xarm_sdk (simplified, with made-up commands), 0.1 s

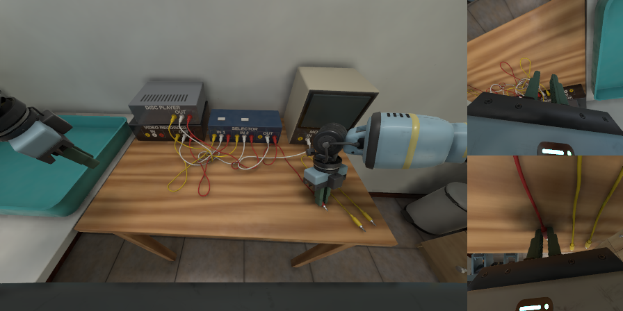R 421 -280 15, -39 -14 -91, 34 -94 0, 11. L 431 336 204, 20 -14 -97, 57 82 0, 21. Base. Head 0 49. Camera 201 -1 481, 66 0 -75, 0 -100 0
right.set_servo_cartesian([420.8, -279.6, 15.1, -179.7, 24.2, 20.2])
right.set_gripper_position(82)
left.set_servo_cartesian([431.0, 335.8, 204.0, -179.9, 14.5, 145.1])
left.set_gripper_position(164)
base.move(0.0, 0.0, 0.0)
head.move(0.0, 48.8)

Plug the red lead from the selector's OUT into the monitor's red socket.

right.set_servo_cartesian([419.8, -277.6, 14.1, -179.2, 24.0, 20.9])
right.set_gripper_position(0)
left.set_servo_cartesian([431.5, 336.2, 203.7, -179.9, 14.5, 145.1])
base.move(0.0, 0.2, 0.0)
